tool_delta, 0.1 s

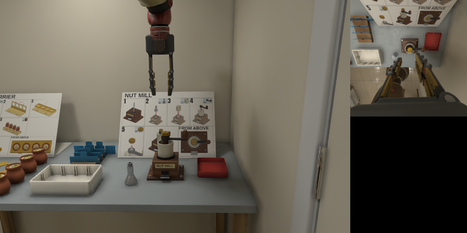R -49 125 879, 0 100 0, 100 0 0, 42. Camera 444, 0 25 97, 100 2 0

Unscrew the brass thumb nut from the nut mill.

R500501517
